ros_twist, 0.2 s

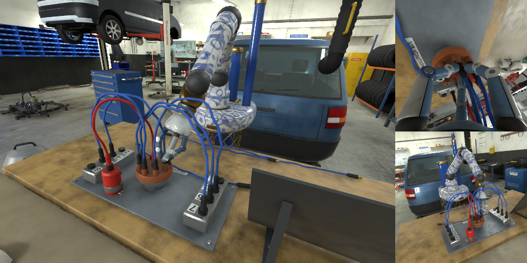R 635 29 129, 35 -26 -90, 78 -46 43, 12, tips 0 -13 144, 11 9 144, -12 9 145. Base. Camera 1044 318 432, -84 -37 -39, -42 91 3

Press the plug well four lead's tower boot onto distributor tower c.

twist: {linear: {x: 0.000, y: 0.001, z: -0.019}, angular: {x: 0.00, y: 0.00, z: 0.00}}
gripper: {position: 0.001}
thumb: {thumb_x: 0.000, thumb_y: 0.000, thumb_z: 0.000}
index: {index_x: 0.011, index_y: 0.002, index_z: 0.009}
middle: {middle_x: 0.000, middle_y: 0.000, middle_z: 0.000}
cmd_vel: {linear: {x: 0.000, y: 0.000}, angular: {z: 0.00}}
